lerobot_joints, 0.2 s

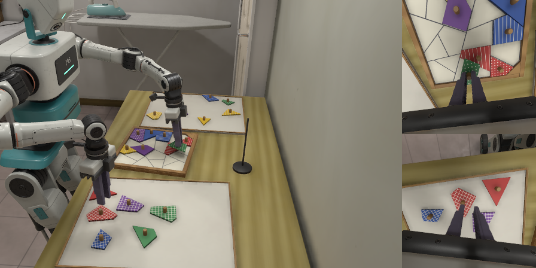R joints 106 83 -112 115 -91 83 -134, 371 -407 69, 1 0 -100, 26 97 1, 24. L joints 84 -7 -84 47 77 -86 47, 576 -51 71, 11 -2 -99, 12 99 0, 12. Torso joints 378. Base. Camera 692 -1270 832, -2 86 -51, 100 5 4
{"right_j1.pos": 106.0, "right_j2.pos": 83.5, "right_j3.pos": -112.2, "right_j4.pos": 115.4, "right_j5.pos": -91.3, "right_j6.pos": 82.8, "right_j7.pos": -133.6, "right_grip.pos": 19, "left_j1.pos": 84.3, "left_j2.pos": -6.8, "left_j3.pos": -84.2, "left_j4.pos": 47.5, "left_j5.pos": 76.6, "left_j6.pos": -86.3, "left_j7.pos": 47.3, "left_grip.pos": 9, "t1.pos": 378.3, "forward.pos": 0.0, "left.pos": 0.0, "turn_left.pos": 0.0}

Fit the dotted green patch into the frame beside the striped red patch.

{"right_j1.pos": 105.4, "right_j2.pos": 85.9, "right_j3.pos": -112.1, "right_j4.pos": 115.0, "right_j5.pos": -92.2, "right_j6.pos": 83.4, "right_j7.pos": -136.2, "right_grip.pos": 19, "left_j1.pos": 84.0, "left_j2.pos": -10.8, "left_j3.pos": -83.8, "left_j4.pos": 42.1, "left_j5.pos": 76.2, "left_j6.pos": -84.8, "left_j7.pos": 43.0, "left_grip.pos": 0, "t1.pos": 378.4, "forward.pos": 0.0, "left.pos": 0.0, "turn_left.pos": 0.0}
